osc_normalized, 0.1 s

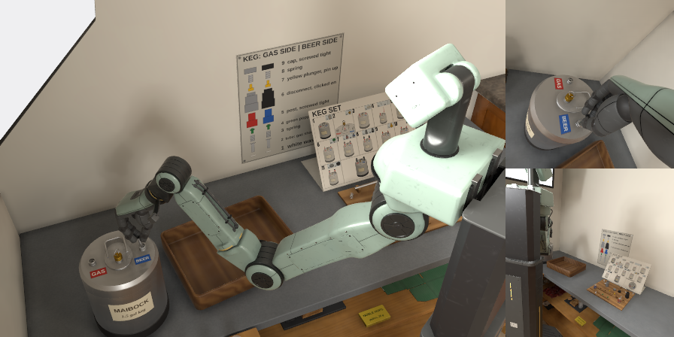R 669 265 1055, 0 0 -100, 93 35 0, 3, tips 20 45 148, 31 68 150, 8 67 150, -14 52 67. Base. Camera -234 819 2115, 51 -58 -64, -76 -64 -3

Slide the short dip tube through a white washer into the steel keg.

[0.002, 0.003, 0.000, 0.000, 0.000, 0.000, 1.00, 0.000, 0.000, 0.000, 0.000, 0.000, 0.000, 0.000, 0.000, 0.000, 0.000, 0.000, 0.000, 0.000, 0.000, 0.000]
